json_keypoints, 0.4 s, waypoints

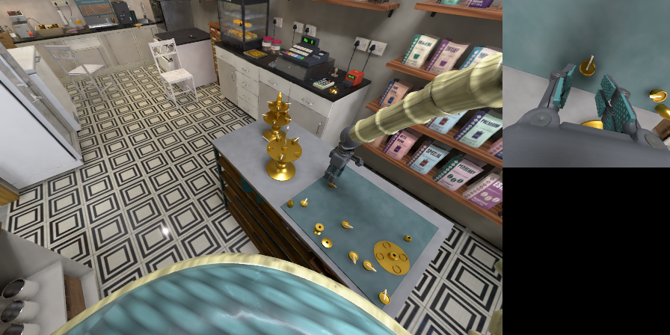R 810 -105 948, 0 0 -100, -89 46 0, 47. Base. Camera 123 31 1642, 62 26 -74, 39 -92 0
{"arm": {"points": [809.8, -105.8, 1068.2, 839.6, -120.5, 948.2, 780.2, -90.0, 948.2]}, "base": [0.0, 0.0, 0.000]}

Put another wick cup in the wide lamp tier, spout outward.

{"arm": {"points": [804.5, -118.2, 1039.4, 833.2, -136.6, 919.6, 777.0, -100.6, 919.3]}, "base": [0.3, 0.0, 0.000]}
